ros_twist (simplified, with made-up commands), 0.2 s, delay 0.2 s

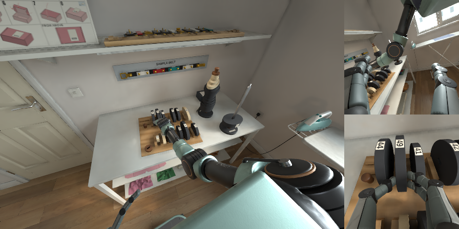R 758 -228 101, 76 -13 -64, -17 -98 -1, 17, tips 0 -18 146, 12 17 147, -12 17 147. L 196 18 308, 15 -99 5, -90 -16 -40, 126, tips 0 75 145, 12 -74 147, -12 -74 147. Base. Head -26 43. Camera 127 -36 784, 66 -32 -68, -44 -90 0

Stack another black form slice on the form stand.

right_twist: {linear: {x: 0.000, y: 0.000, z: 0.162}, angular: {x: 0.00, y: 0.02, z: 0.00}}
right_gripper: {position: 0.001}
right_thumb: {thumb_x: 0.000, thumb_y: 0.000, thumb_z: 0.000}
right_index: {index_x: 0.000, index_y: 0.000, index_z: 0.000}
right_middle: {middle_x: 0.000, middle_y: 0.000, middle_z: 0.000}
left_twist: {linear: {x: 0.000, y: 0.000, z: 0.000}, angular: {x: 0.00, y: 0.00, z: 0.00}}
left_gripper: {position: 0.126}
left_thumb: {thumb_x: 0.000, thumb_y: 0.000, thumb_z: 0.000}
left_index: {index_x: 0.000, index_y: 0.000, index_z: 0.000}
left_middle: {middle_x: 0.000, middle_y: 0.000, middle_z: 0.000}
cmd_vel: {linear: {x: 0.000, y: 0.000}, angular: {z: 0.00}}
head: {pan: 0.00, tilt: 0.00}
